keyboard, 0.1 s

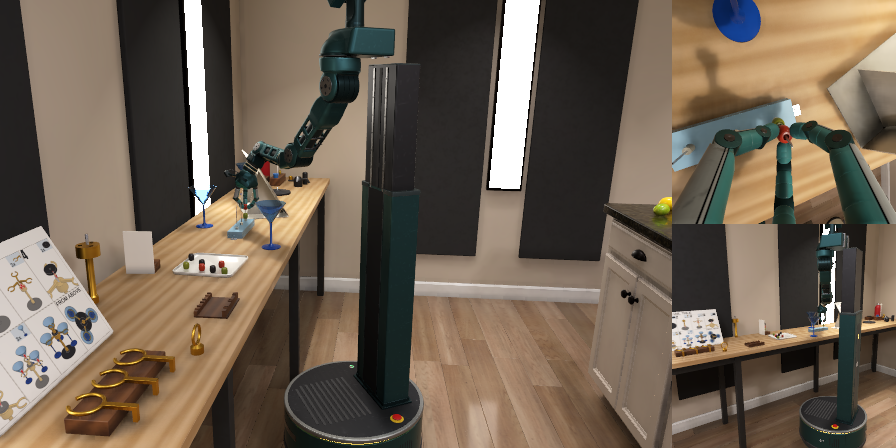R -373 493 2173, -11 95 28, 75 -11 66, 15, tips 0 -16 152, 14 8 152, -14 8 153. Base. Camera 593, 0 25 97, 100 -1 0

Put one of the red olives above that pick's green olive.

> f4 thumb 0 -1 0 index 1 1 0 middle -1 1 0
